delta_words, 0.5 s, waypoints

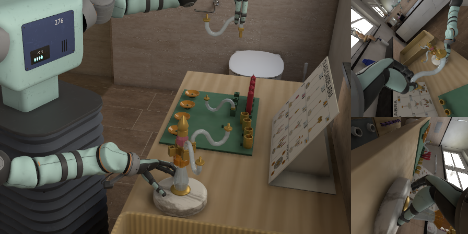R 1 782 1038, 74 59 -32, 45 -8 89, 79, tips 3 -6 103, 13 87 104, 3 85 105. L 190 379 1288, 0 100 2, -2 -2 100, 6, tips 12 -28 104, 20 -46 106, 5 -47 105. Base. Camera 818, 1 48 88, 100 -2 0

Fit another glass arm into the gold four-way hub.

R down 6 near 2 tipleft 1 close 1t510500501i505498501m501499500 L left 50 down 10 near 110 ccw 5 tipleft 1 close 6t500489496i499506497m500504498 B500500500
